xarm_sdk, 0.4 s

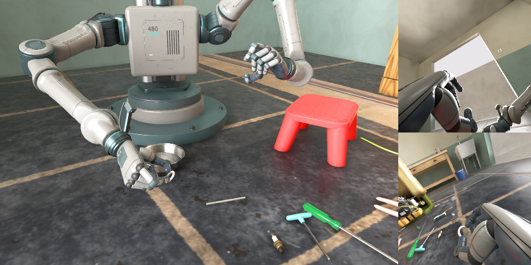R 676 -30 134, 12 87 -48, 99 -16 -3, 5, tips 17 29 104, 18 66 105, 7 33 71, -8 29 65, -17 31 57. L 482 189 326, 28 -90 -34, -40 21 -89, 22, tips 16 -20 106, 17 -76 105, 7 -37 87, -9 -31 78, -19 -32 70. Camera 1231 -62 505, -89 15 -42, 17 99 0
right.set_servo_cartesian([675.6, -30.4, 134.0, -176.0, -61.3, 77.6])
right.set_gripper_position(47)
right.move_thumb(17.4, 29.2, 104.2)
right.move_index(18.0, 65.8, 105.1)
right.move_middle(6.8, 32.8, 70.7)
right.move_ring(-8.2, 29.0, 64.7)
right.move_little(-17.4, 30.5, 57.3)
left.set_servo_cartesian([481.7, 188.7, 325.7, -110.8, -17.4, -156.4])
left.set_gripper_position(198)
left.move_thumb(16.4, -19.7, 105.6)
left.move_index(16.7, -76.0, 104.9)
left.move_middle(6.6, -36.5, 87.0)
left.move_ring(-8.5, -31.0, 78.2)
left.move_little(-18.6, -31.9, 70.3)

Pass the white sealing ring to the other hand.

right.set_servo_cartesian([637.2, -23.3, 176.1, -169.2, -79.3, 74.2])
right.set_gripper_position(0)
right.move_thumb(17.3, 34.2, 102.2)
right.move_index(18.9, 59.9, 102.2)
right.move_middle(6.7, 32.8, 70.6)
right.move_ring(-8.7, 29.2, 62.8)
right.move_little(-16.6, 30.5, 58.1)
left.set_servo_cartesian([489.7, 150.0, 332.3, -112.2, -11.7, -161.3])
left.set_gripper_position(201)
left.move_thumb(16.5, -19.3, 105.5)
left.move_index(16.6, -76.3, 105.0)
left.move_middle(6.6, -36.7, 87.3)
left.move_ring(-8.6, -31.1, 78.2)
left.move_little(-18.2, -32.1, 70.6)
